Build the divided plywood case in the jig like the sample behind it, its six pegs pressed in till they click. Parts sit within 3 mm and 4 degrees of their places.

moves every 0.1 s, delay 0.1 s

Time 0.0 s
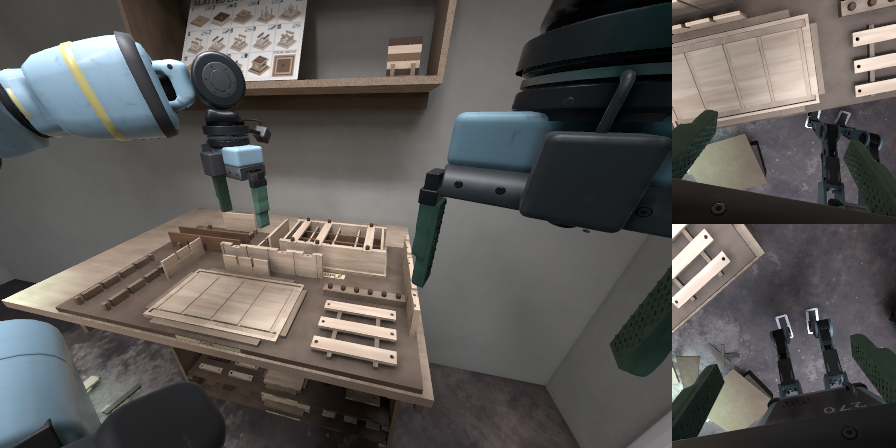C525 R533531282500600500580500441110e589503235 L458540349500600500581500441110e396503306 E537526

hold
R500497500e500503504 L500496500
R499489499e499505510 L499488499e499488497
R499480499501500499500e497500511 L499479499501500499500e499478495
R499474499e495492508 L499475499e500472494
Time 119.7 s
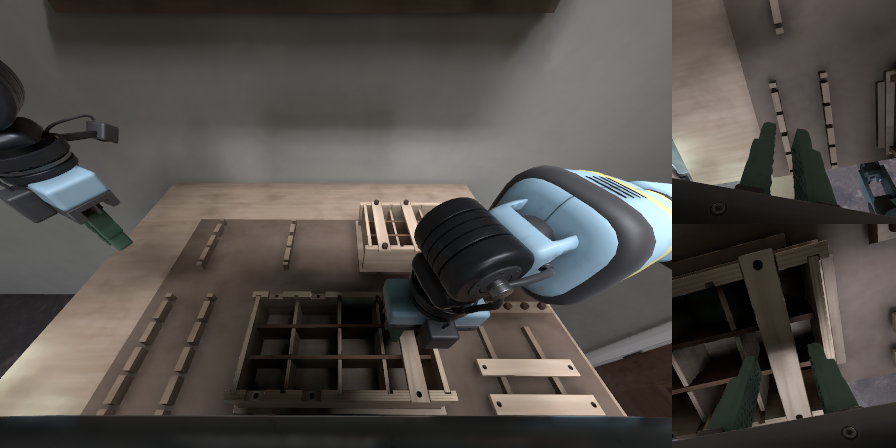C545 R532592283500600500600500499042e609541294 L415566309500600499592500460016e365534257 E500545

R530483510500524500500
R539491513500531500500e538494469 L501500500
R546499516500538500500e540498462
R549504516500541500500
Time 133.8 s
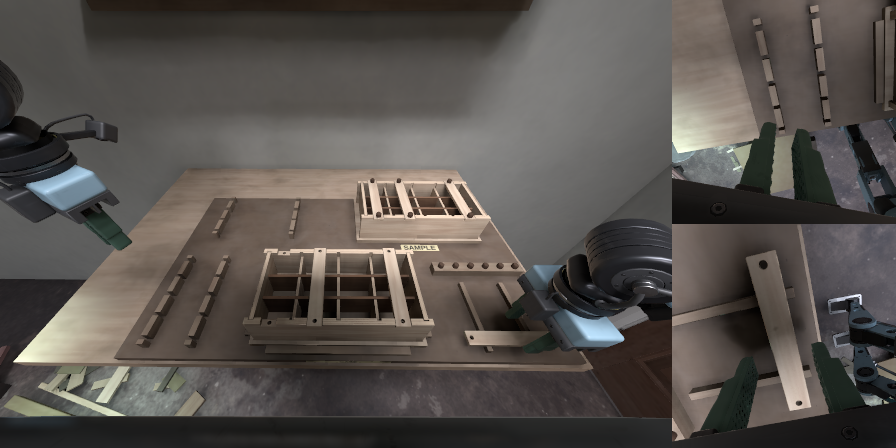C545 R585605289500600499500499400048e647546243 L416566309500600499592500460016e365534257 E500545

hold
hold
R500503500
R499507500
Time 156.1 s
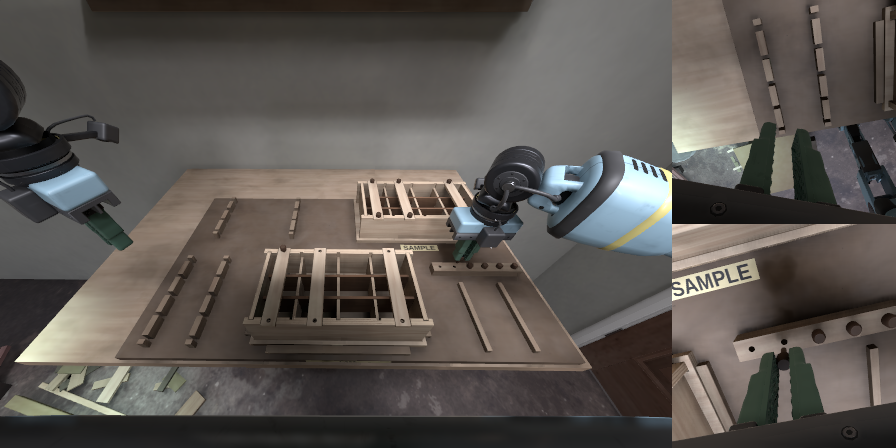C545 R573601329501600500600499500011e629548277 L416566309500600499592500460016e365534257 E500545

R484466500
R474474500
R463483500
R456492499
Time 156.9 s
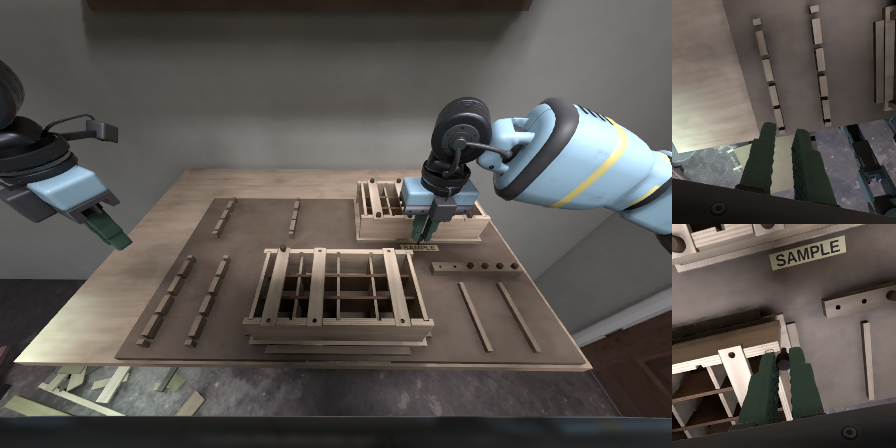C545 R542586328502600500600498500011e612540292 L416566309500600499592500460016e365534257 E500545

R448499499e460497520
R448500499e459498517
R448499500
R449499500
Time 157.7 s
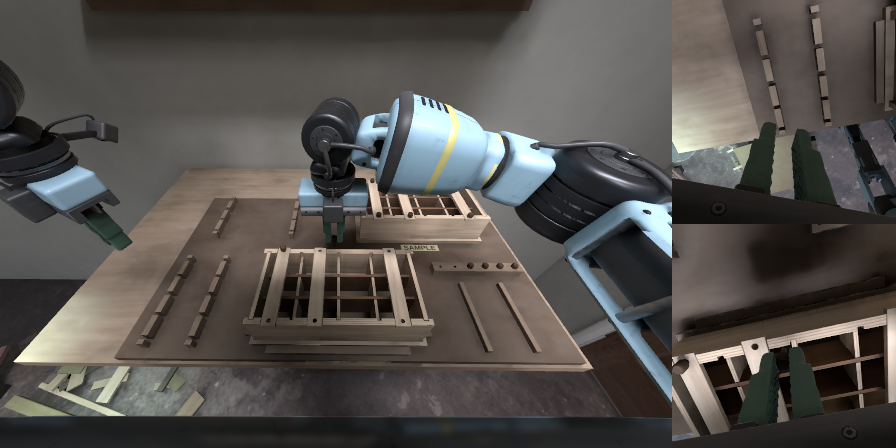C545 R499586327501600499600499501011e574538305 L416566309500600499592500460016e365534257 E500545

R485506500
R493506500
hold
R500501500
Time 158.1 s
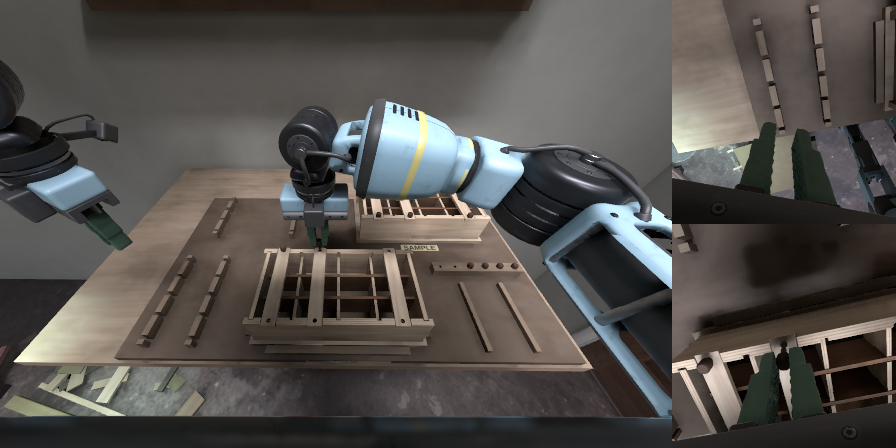C545 R493589327501600500600499501011e567539306 L416566309500600499592500460016e365534257 E500545

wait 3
R500501500
R501503500
R501506500
R500507500
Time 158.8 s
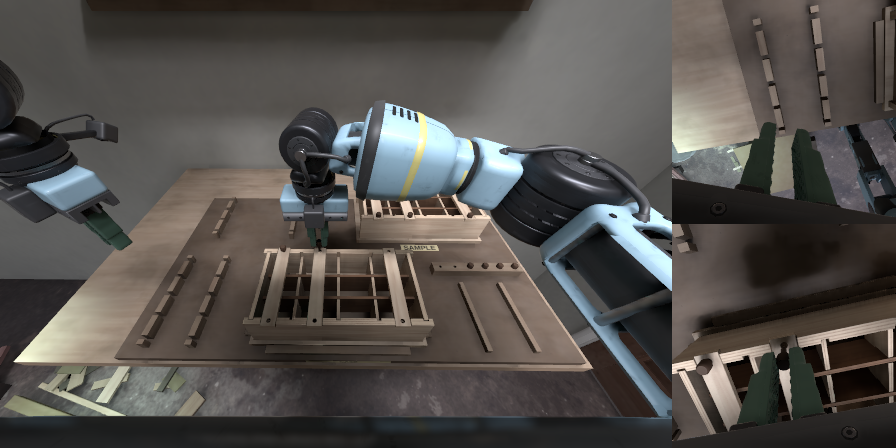C545 R493589327501600500600499501011e567540306 L416566309500600499592500460016e365534257 E500545

R500507500
R500507500
R500508500
R500509500
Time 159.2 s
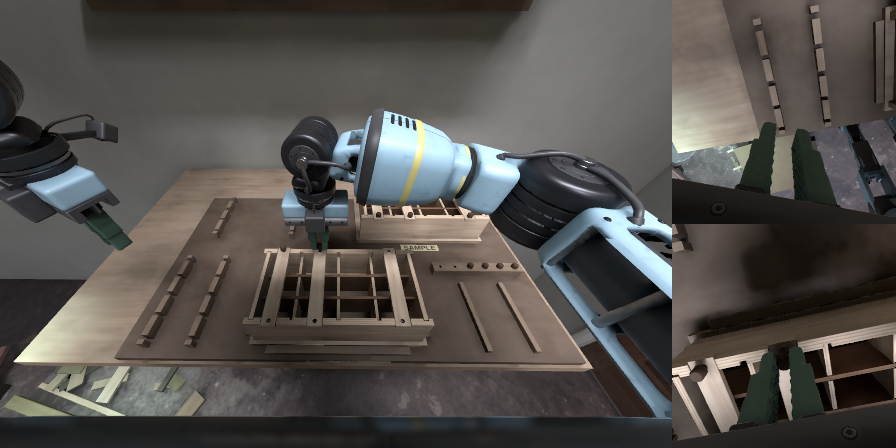C545 R493592327501600500600499501011e567541306 L416566309500600499592500460016e365534257 E500545

hold
hold
R500503500
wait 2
R500503500500500500514
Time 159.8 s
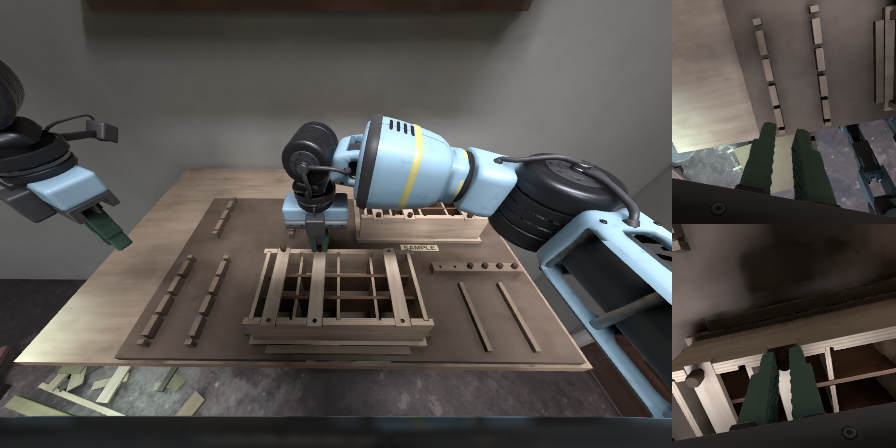C545 R493594327501600500600499501011e567542306 L416566309500600499592500460016e365534257 E500545

hold
hold
R500499500
R500498500
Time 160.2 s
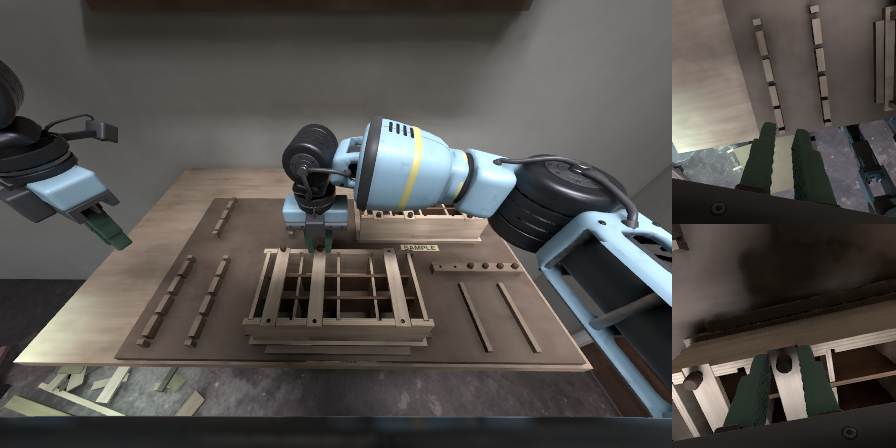C545 R493594327501600500600499501025e567543306 L416566309500600499592500460016e365534257 E500545

R500497500
R501493500
R503487500
R509482500
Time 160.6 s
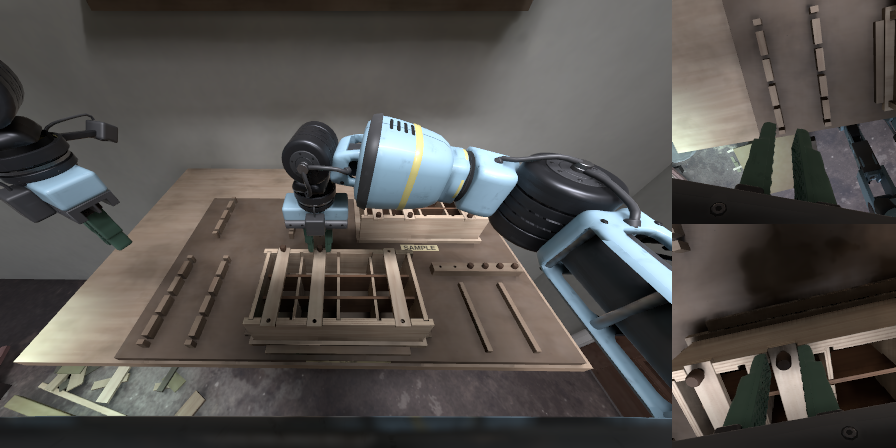C545 R493593327501600500600499501025e567542306 L416566309500600499592500460016e365534257 E500545

R518482500
R529487500
R540495500
R547501501
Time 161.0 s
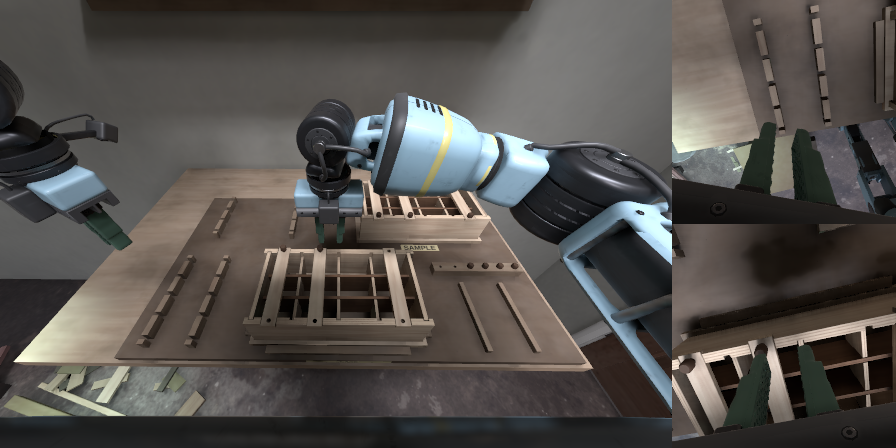C545 R501586327501600500600499501025e575539305 L416566309500600499592500460016e365534257 E500545

R552505501
R554508500
R554509500
R553508501e543502480
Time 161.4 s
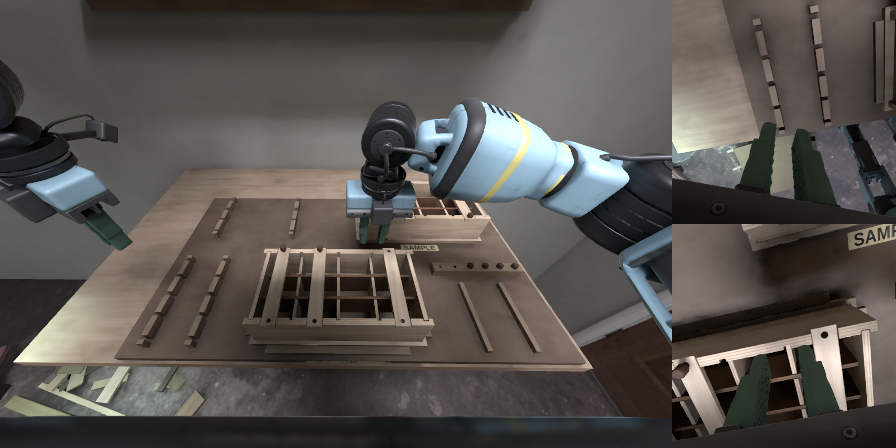C545 R523587327500600500600500501025e595541300 L416566309500600499592500460016e365534257 E500545

R553508501
R553508501
R554509500
R554508501
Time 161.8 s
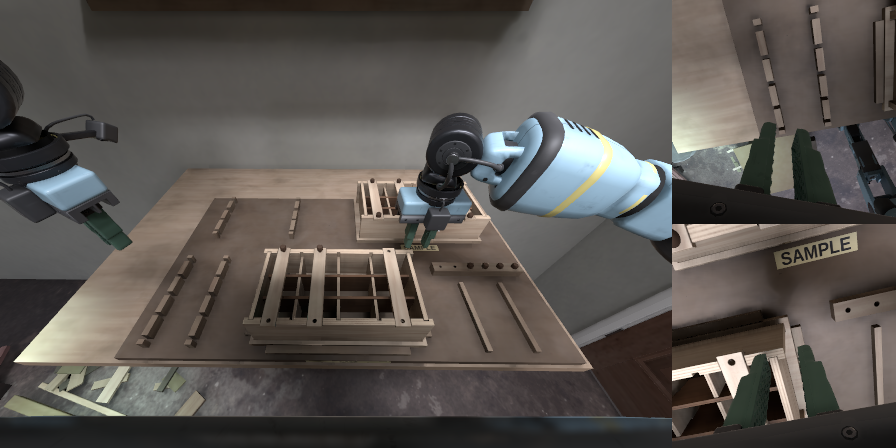C545 R547591328500600500600500501025e614543291 L416566309500600499592500460016e365534257 E500545

R553508501
R550510501
R544513500
R535516500500501499500e516502481
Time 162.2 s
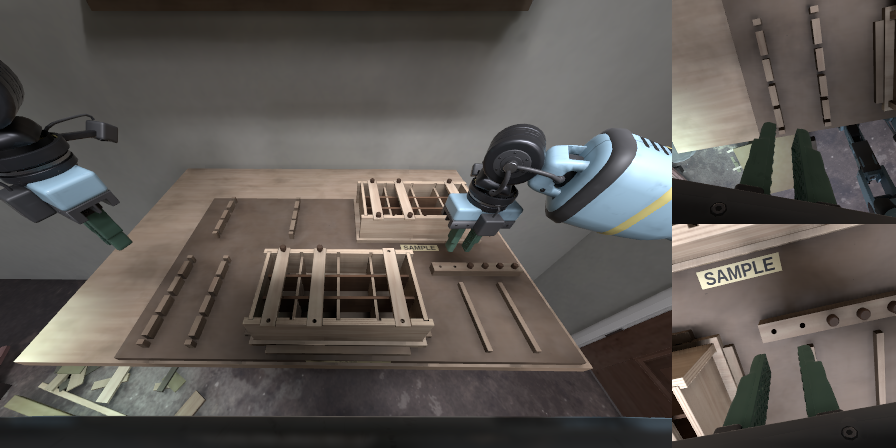C545 R567594328500600500600500501025e628545278 L416566309500600499592500460016e365534257 E500545

R524517501
R514514501
R506511500
R502508500
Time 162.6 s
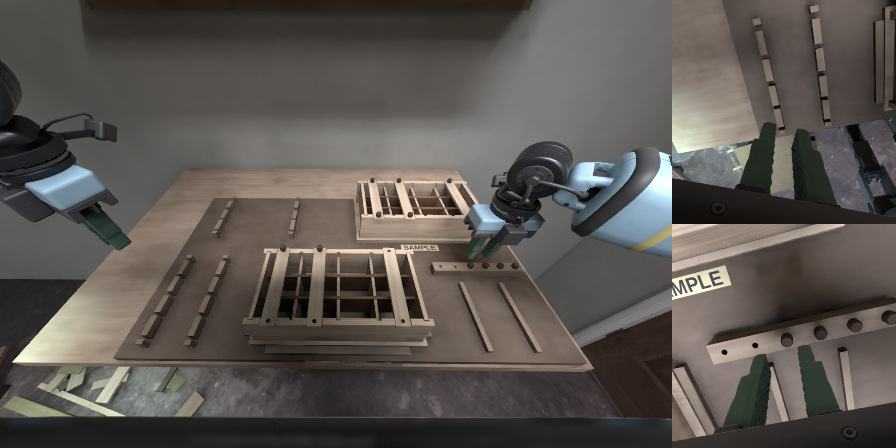C545 R581601328501600500600499500025e633546272 L416565308500600499592500460016e365534256 E500545

hold
hold
R499500500
hold
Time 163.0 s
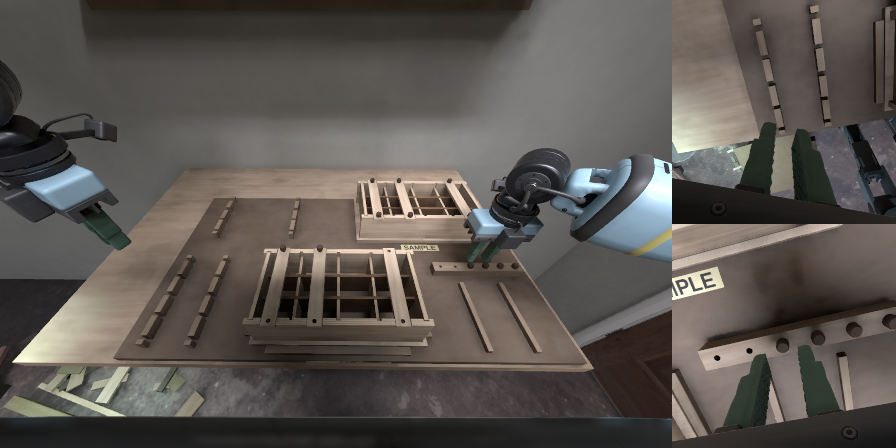C545 R582604328501600500600499500025e633547271 L416565308500600499592500460016e365534256 E500545

hold
hold
R500503500
R500507500
R500513500
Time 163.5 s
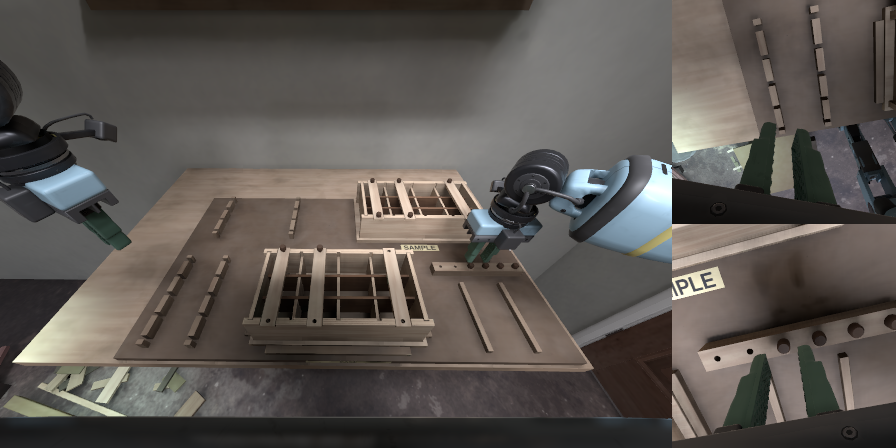C545 R582604328501600500600499500025e633547271 L416565308500600499592500460016e365534257 E500545

R500516501
R500514501
R500510500
hold
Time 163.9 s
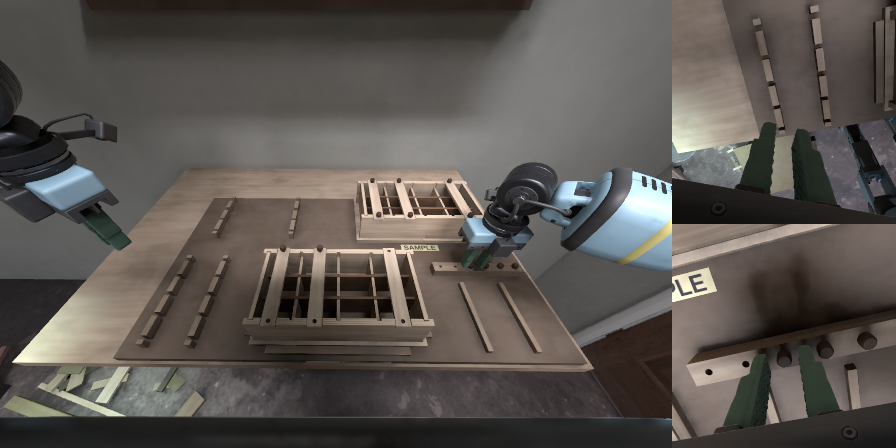C545 R582610328501600500600499500025e633549272 L416565308500600499592500460016e365534256 E500545

R500501500
hold
hold
R500500500500500500475
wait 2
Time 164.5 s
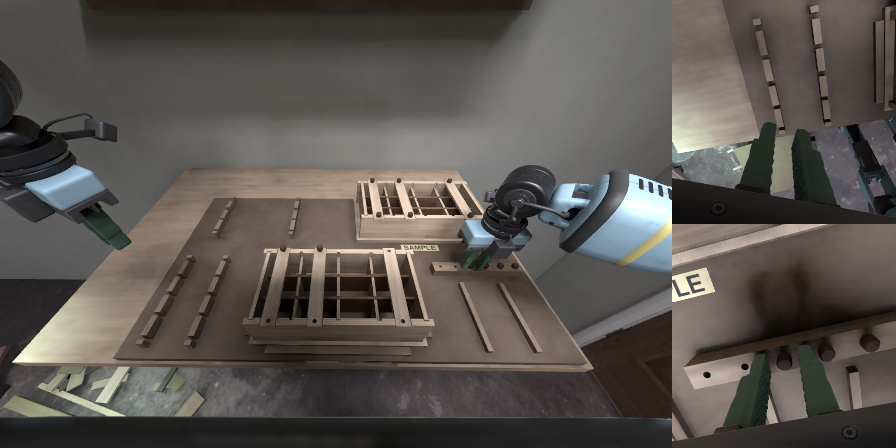C545 R582611328501600500600499500023e633550272 L416565308500600499592500460016e365534256 E500545

hold
hold
hold
R500495500
R500489500
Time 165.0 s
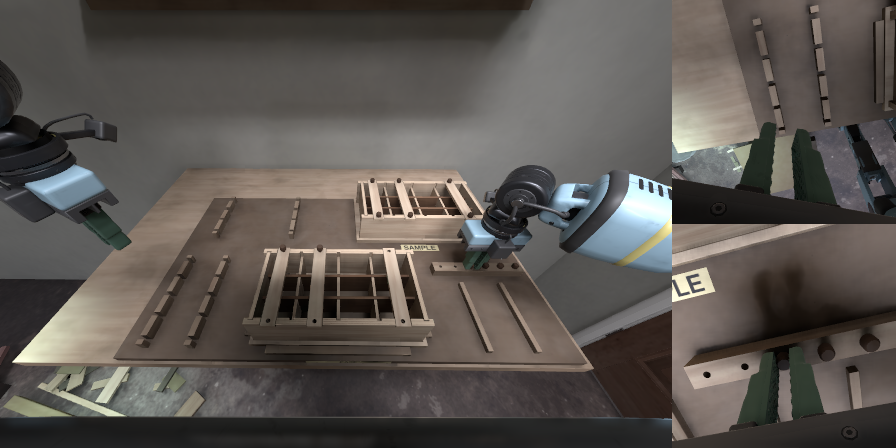C545 R582611328501600500600499500011e633550272 L416565308500600499592500460016e365534256 E500545

R499480500
R497473500
R490469499
R481469499
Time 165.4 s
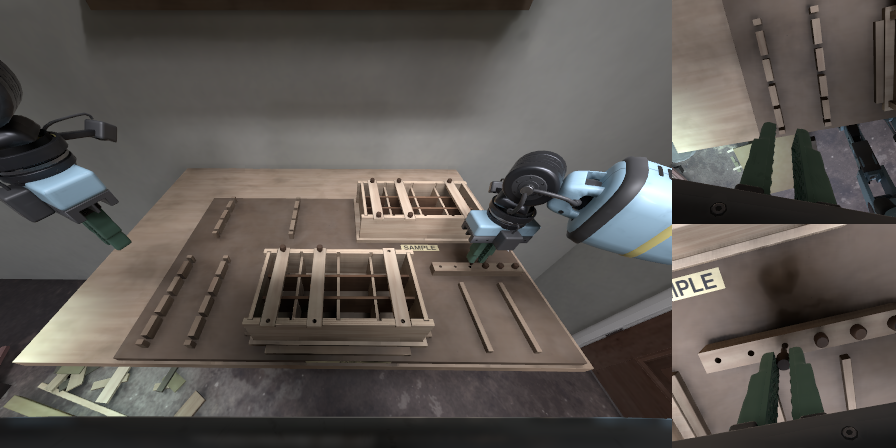C545 R581603329501600500600499500011e633547272 L416565308500600499592500460016e365534257 E500545

R471475499e487488516
R463481499
R456486499
R451491499
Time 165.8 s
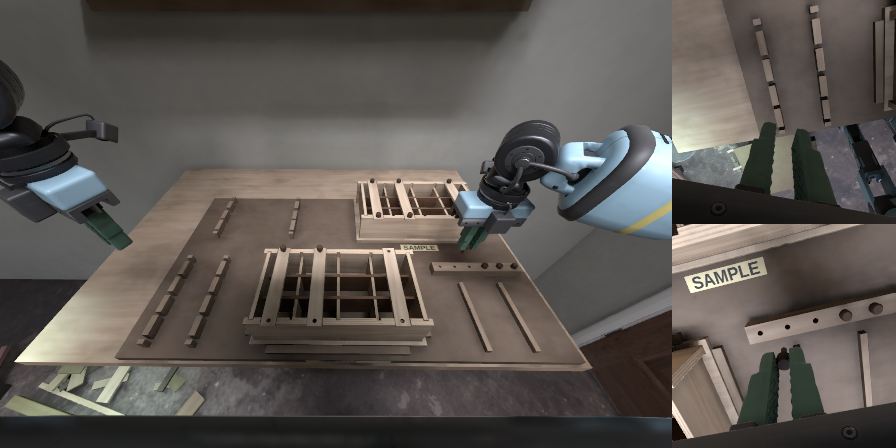C545 R569592328501600500600499500011e628543279 L416566309500600500592500460016e365534257 E500545

R449491499
R450492499500500501500
R453494499e468494523
R458497499e470494519
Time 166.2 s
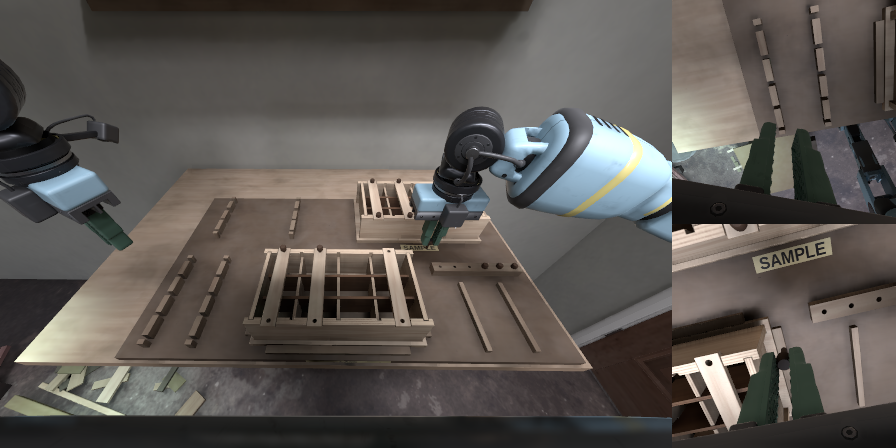C545 R548588328501600500600499500011e614542290 L416566309500600499592500460016e365534257 E500545

R467500499
R475502499
R485504499
R493504500
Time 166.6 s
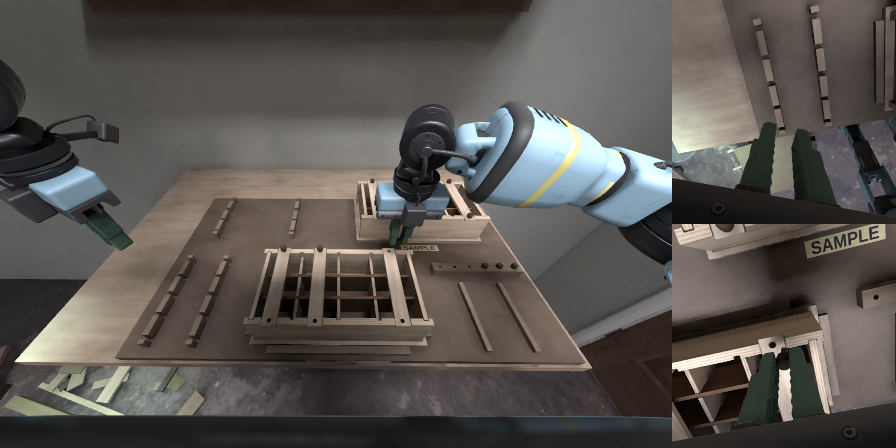C545 R533588327501600500600499500011e603541297 L416566309500600499592500460016e365534257 E500545

hold
hold
R500500500
hold
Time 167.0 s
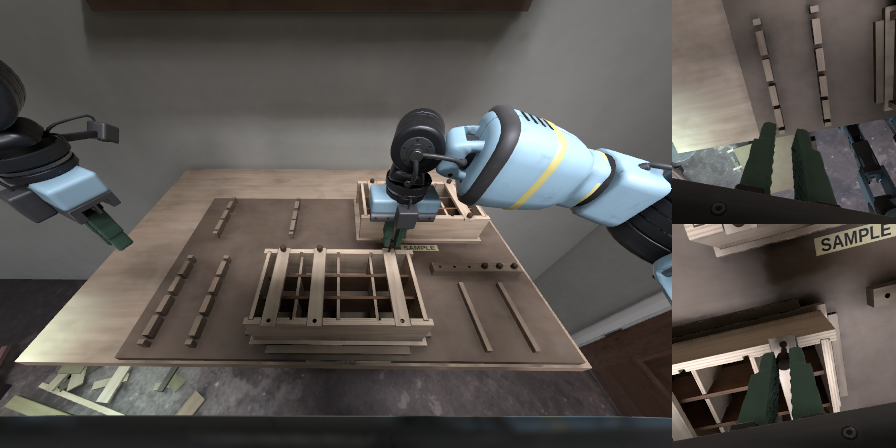C545 R531589327501600500600499500011e602541298 L416566309500600499592500460016e365534257 E500545

hold
R500502500
R500504501
R500505501
R500506500
R500507499
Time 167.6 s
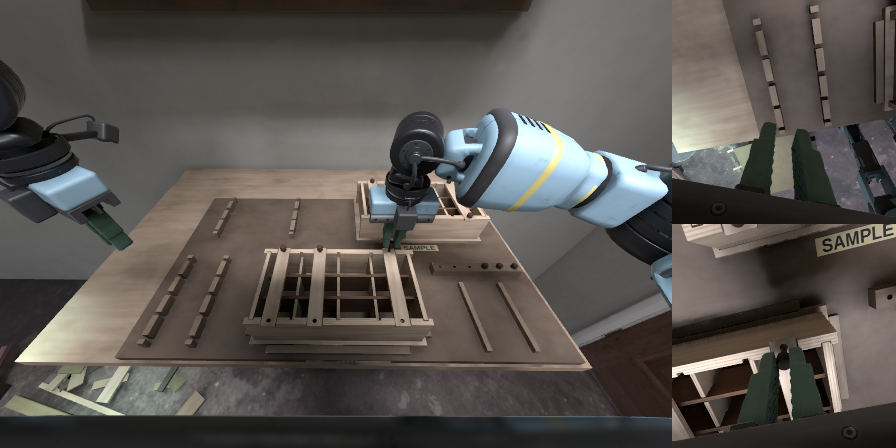C545 R531590327501600500600499500011e602542298 L416566309500600499592500460016e365534257 E500545

R500508499
R501508500
R501509500
R500507500
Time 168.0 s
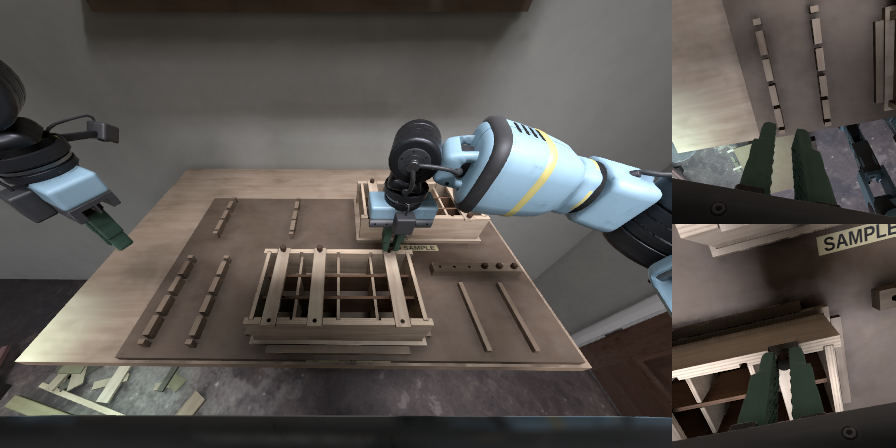C545 R531593327500600500600500500012e602543298 L416566309500600499592500460016e365534257 E500545

hold
hold
R500503500500500500514
hold
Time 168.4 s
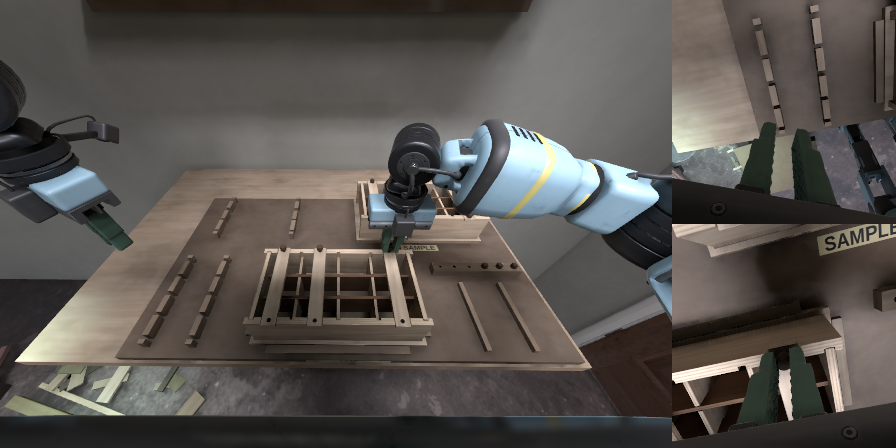C545 R531594327501600500600499500012e602544298 L416566309500600499592500460016e365534257 E500545

R500502500
hold
hold
R500499500
R501494500
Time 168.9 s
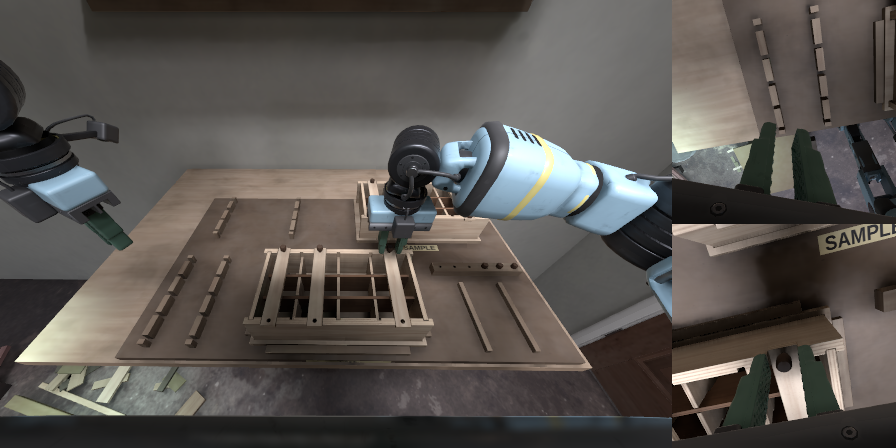C545 R531595327501600500600499500026e602544298 L416566309500600499592500460016e365534257 E500545

R502488500
R506485500
R513485500
R522488500
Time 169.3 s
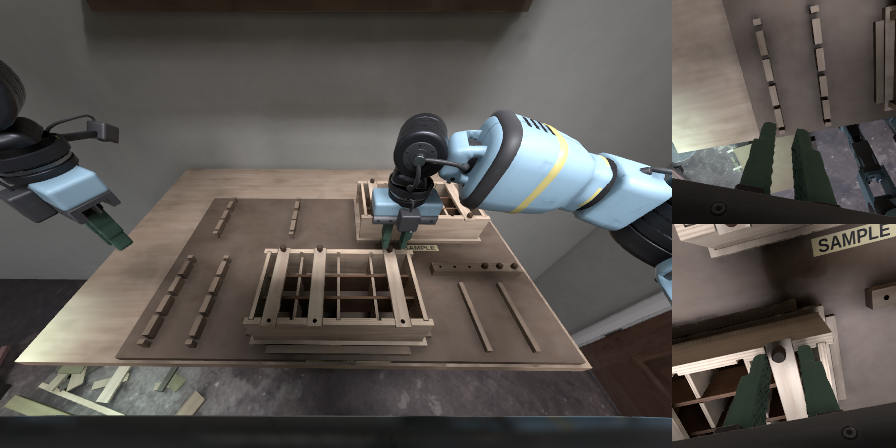C545 R533590327501600500600499500026e603542297 L416566309500600499592500460016e365534257 E500545

R531494501
R539501501
R545509501
R548513501
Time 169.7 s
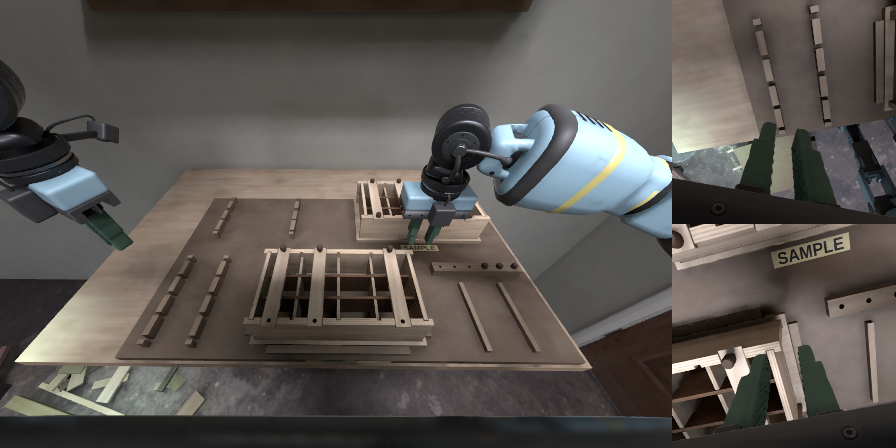C545 R545588327500600500600500500026e613541292 L416566309500600499592500460016e365534257 E500545

R549514501e530504474
R549514501e528502473
R549514501
R547515501
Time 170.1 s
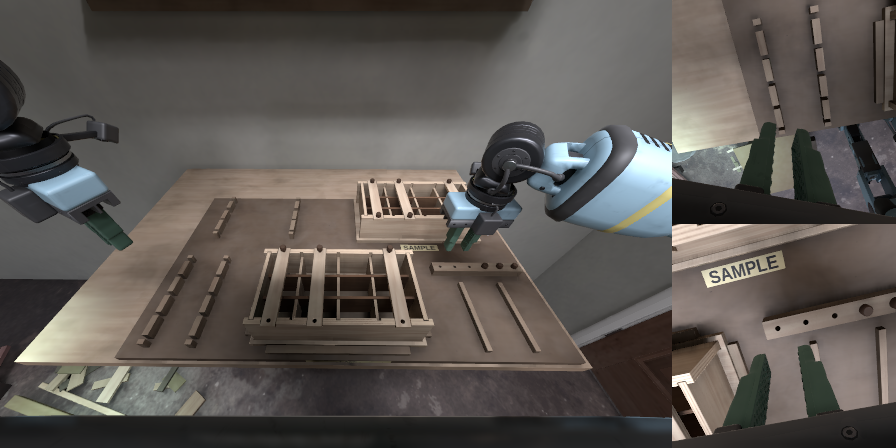C545 R569594328501600500600499500026e626543280 L416566309500600499592500460016e365534257 E500545

R543515501
R537515501
R529514501500500499500
R519512501
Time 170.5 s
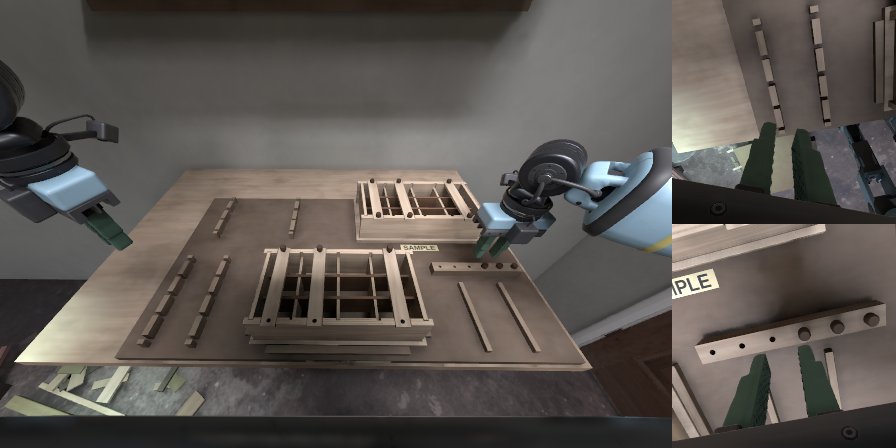C545 R587601329501600500600499500026e635546270 L416566309500600499592500460016e365534257 E500545

R510509500
R504505500
hold
R500501500
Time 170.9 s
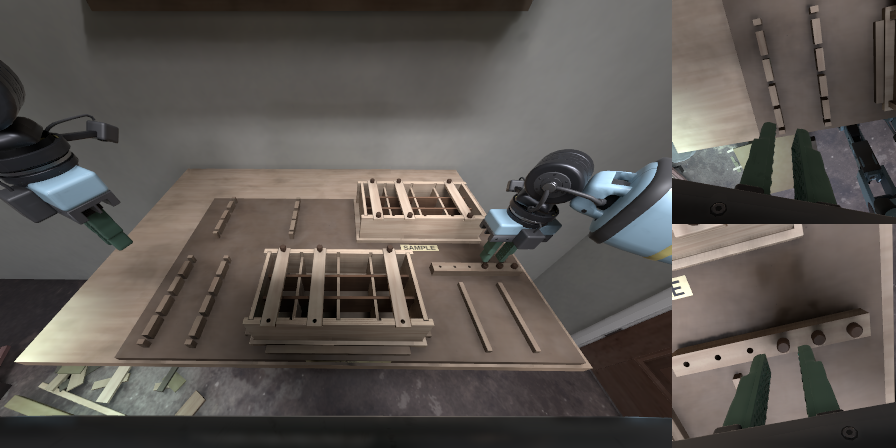C545 R591604329501600500600499500026e636547267 L416566309500600499592500460016e365534257 E500545

hold
hold
hold
R499503500
R499507500
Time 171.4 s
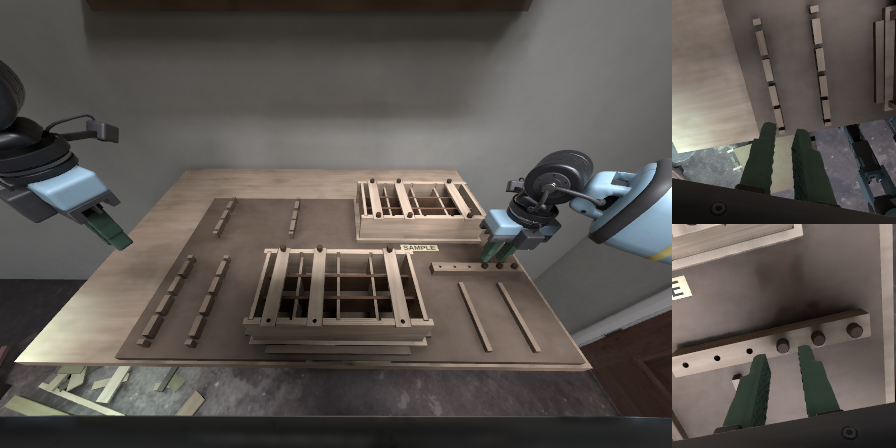C545 R591604329501600500600499500026e636547267 L416566309500600499592500460016e365534257 E500545

R500513500
R500516501
R500513501
R500509500
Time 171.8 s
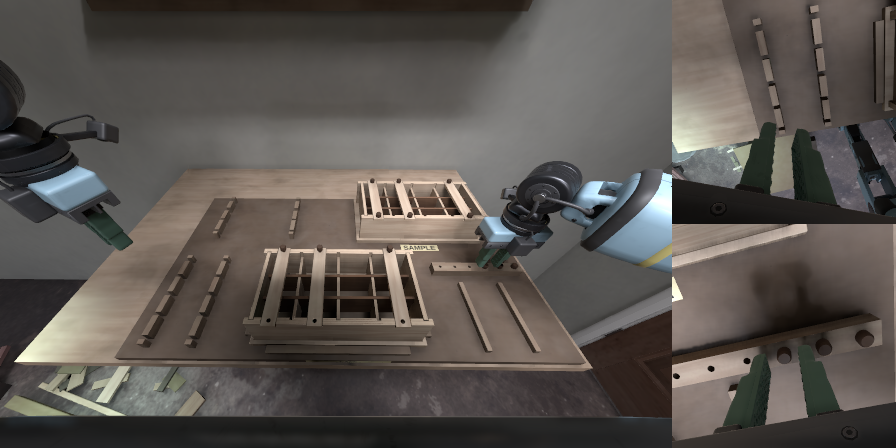C545 R590609329501600500600499500026e636549267 L416566309500600499592500460016e365534257 E500545

hold
R500501500
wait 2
R500500500500500500475
hold
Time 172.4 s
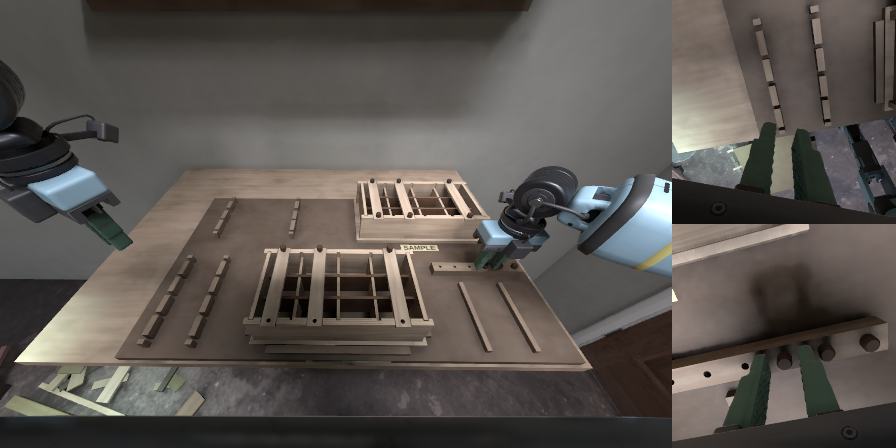C545 R590612329501600500600499500026e636550267 L416566309500600499592500460016e365534257 E500545

hold
hold
hold
hold
R500495500
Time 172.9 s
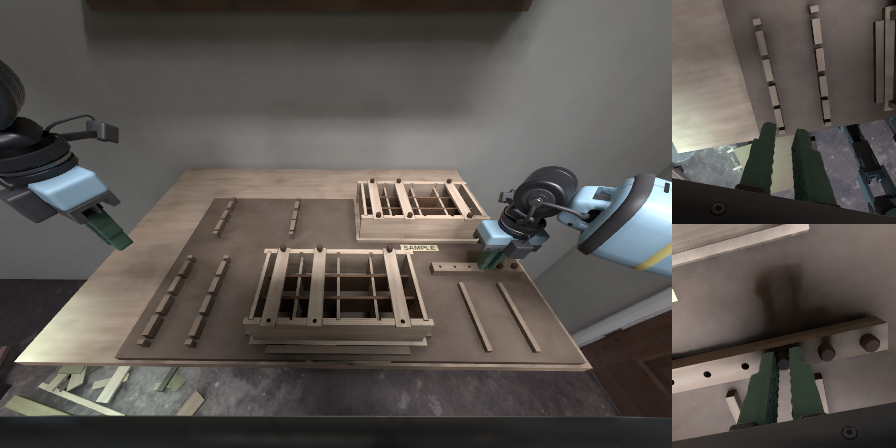C545 R590612329501600500600499500011e636550267 L416566309500600499592500460016e365534257 E500545

R500489500
R500479500
R499471499
R494467497e500486502
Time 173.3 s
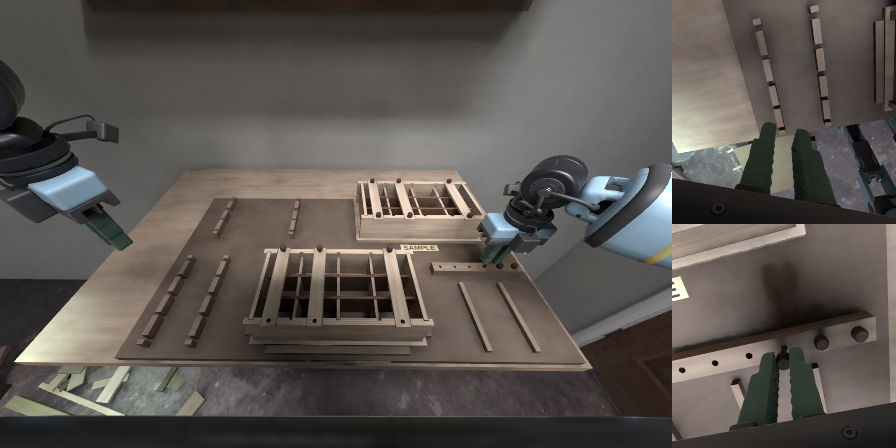C545 R590605329501600500600499500011e636549267 L416566309500600499592500460016e365534257 E500545

R488466495
R479471492
R470479489
R462488485
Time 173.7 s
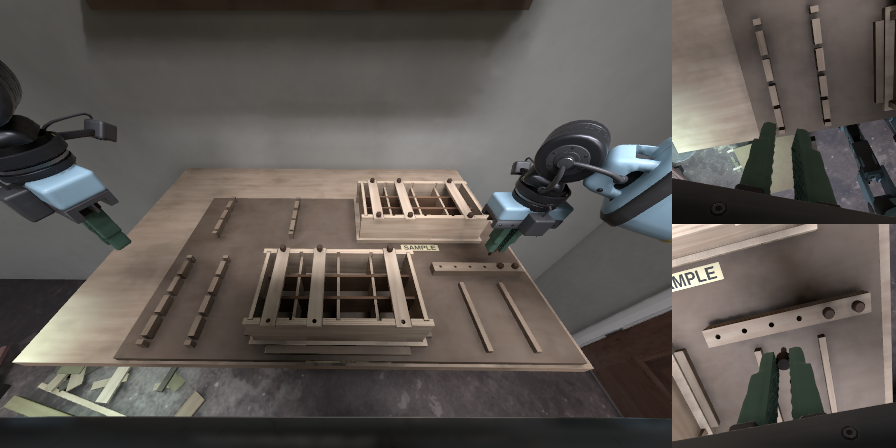C545 R584591326501600500600499500011e635543268 L416565308500600499592500460016e365534257 E500545

R456494483
R454497481
R453498481e481496522
R452498481e478495524
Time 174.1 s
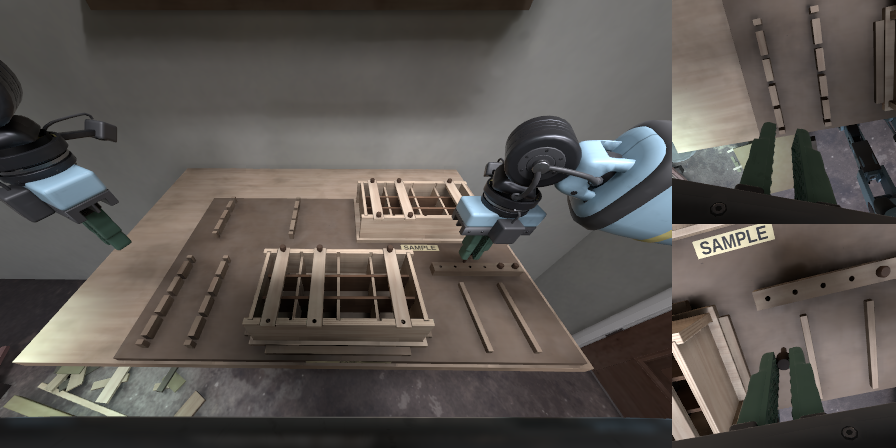C545 R565588318502600500600498500011e630542276 L416565308500600499592500460016e365534257 E500545

R451498481e475495525
R452498481
R452497482
R452498481
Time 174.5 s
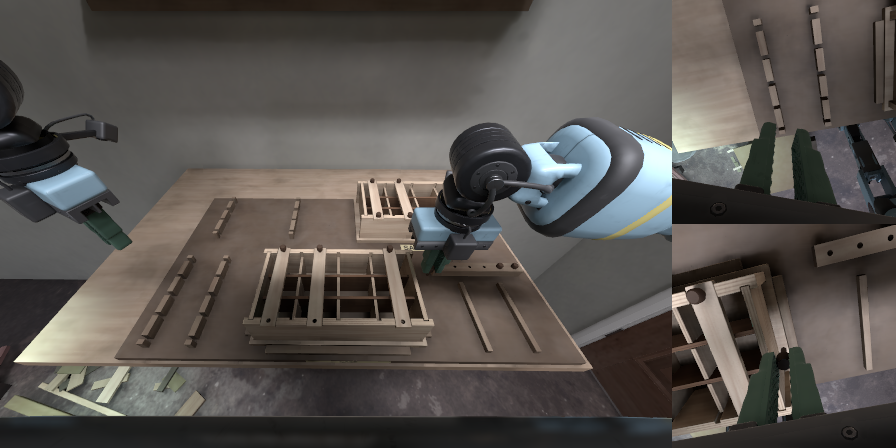C545 R543587309501600500600499500011e618540287 L416566309500600499592500460016e365534257 E500545

R453497481
R453497481
R452498482
R452498482e454495518
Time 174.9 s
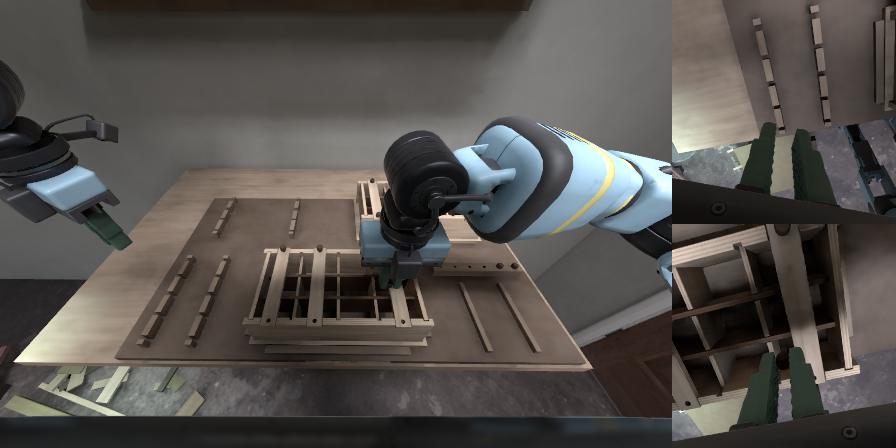C545 R525586302501600500600499500011e601539298 L416566309500600499592500460016e365534257 E500545

R453498481e453493514
R455500482e455496511
R459502484e459499508
R468504488e468501505
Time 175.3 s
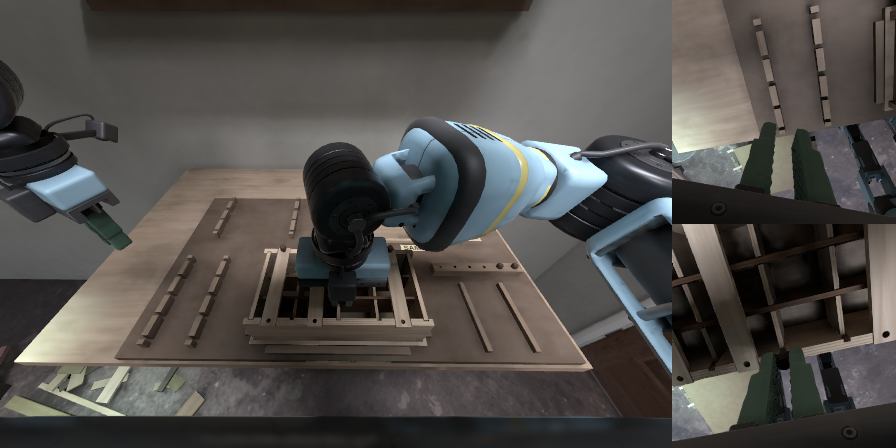C545 R505586294501600500600499500011e580537304 L416566309500600500592500460016e365534257 E500545

R477504492e477500502
R486506495
R494506497
R498503499
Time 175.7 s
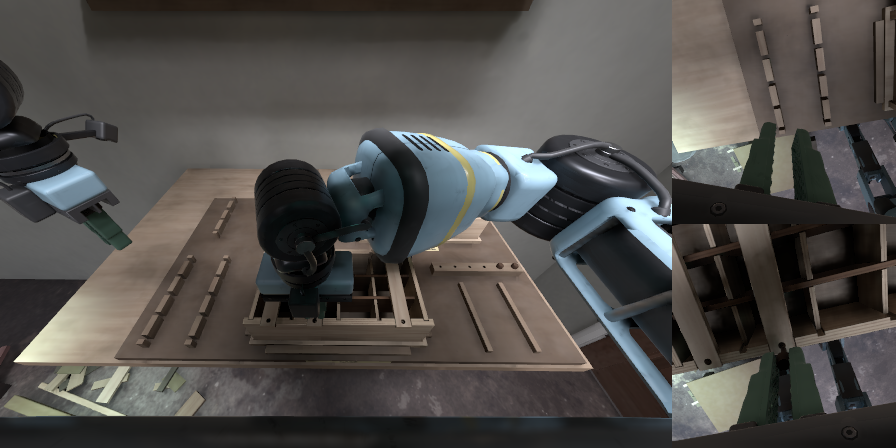C545 R493588289501600500600499500011e569537306 L416566309500600499592500460016e365534257 E500545

hold
R500500500
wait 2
R500501500
R500503500
R500505500
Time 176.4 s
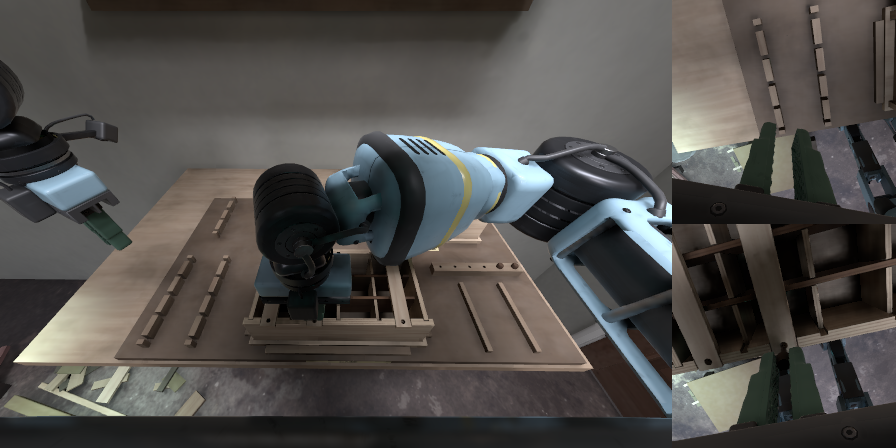C545 R493589289501600500600499500011e568538306 L416566309500600499592500460016e365534257 E500545

R501506500
R501507500
R500508500
R500508500
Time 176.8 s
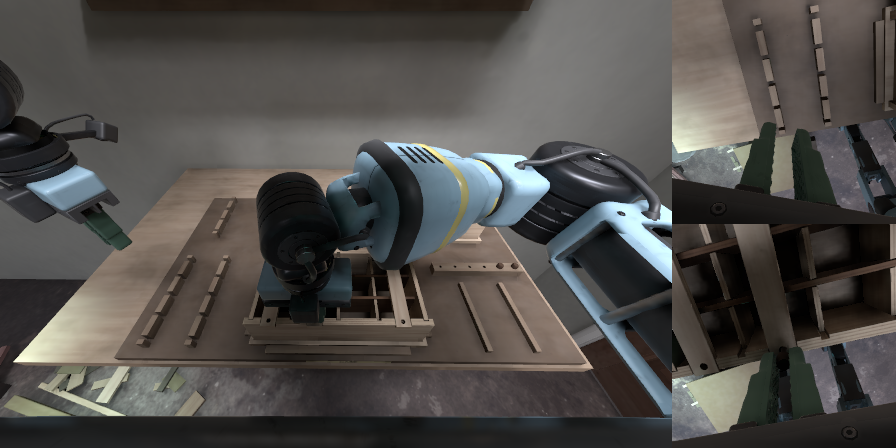C545 R493591289501600500600499500011e568539306 L416566309500600499592500460016e365534257 E500545

R500508500
R500506500
hold
hold
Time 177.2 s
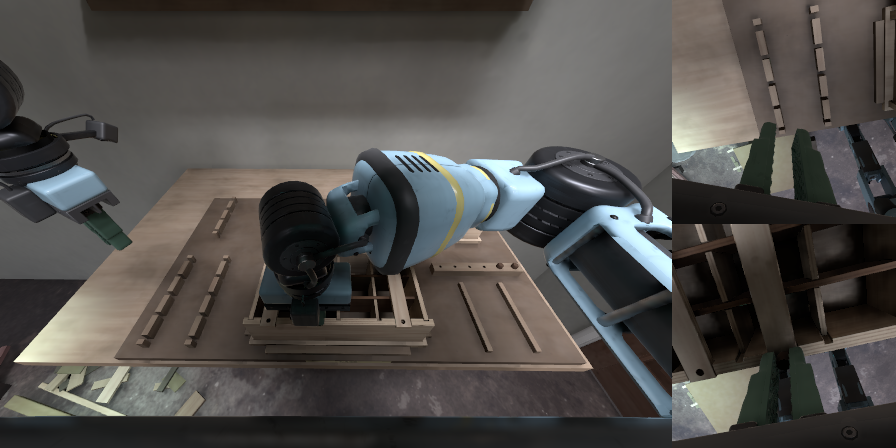C545 R493593289501600500600499500011e568540306 L416566309500600499592500460016e365534257 E500545

R500503500500500500514
hold
hold
hold
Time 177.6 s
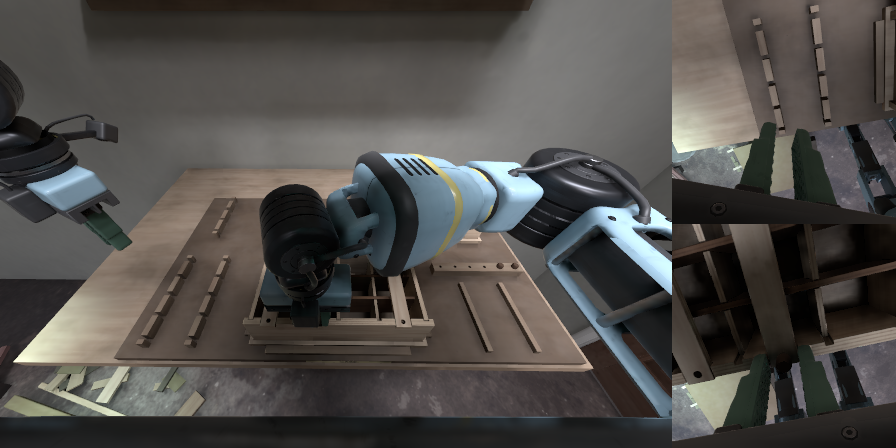C545 R493594289501600500600499500025e568541306 L416566309500600499592500460016e365534257 E500545

R500498500
R500497500
R500493500
R502487501
R507483503
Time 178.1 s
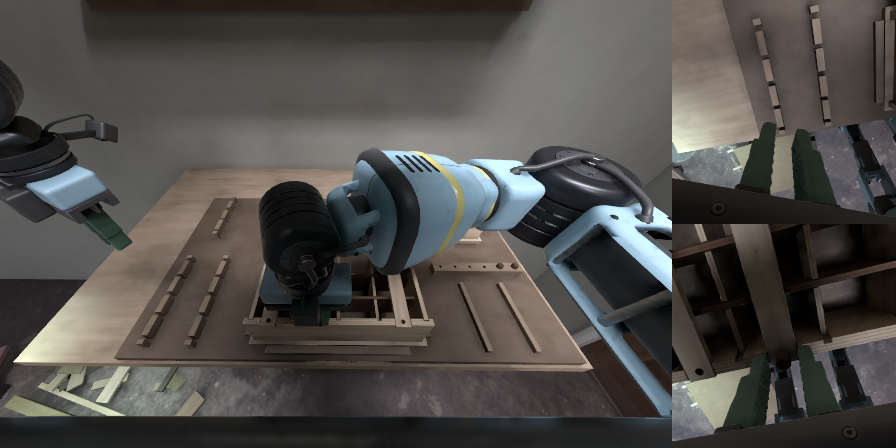C545 R493592289501600500600499500025e568540306 L416566309500600499592500460016e365534257 E500545

R516483505
R526487509
R535493512
R542499515
